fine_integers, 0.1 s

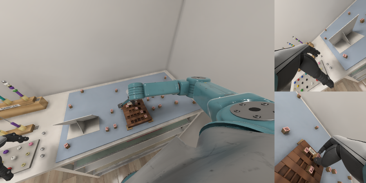R 457 -243 73, -4 -14 -99, 97 -25 0, 6, tips 15 31 124, 16 59 125, 7 45 63. L 427 256 161, 0 0 -100, -98 20 0, 96, tips 15 12 123, 21 -106 124, 4 -106 125. Base. Head -35 45. Camera 126 -47 551, 58 -41 -71, -57 -82 0
45736,-24297,7346,24149,18644,-1724,562,1545,3143,12402,1570,5892,12516,686,4518,6262,42749,25609,16052,-19854,24338,71,9600,1514,1197,12310,2120,-10566,12424,412,-10620,12530,0,0,0,-6108,7850

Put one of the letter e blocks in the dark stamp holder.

45759,-24436,6446,24147,18656,-1730,0,1717,4662,11943,1864,4440,11986,682,4518,6249,42751,25606,16048,-19854,24337,73,9600,1515,1196,12310,2120,-10565,12424,412,-10618,12530,8,-8,1,-6089,7848
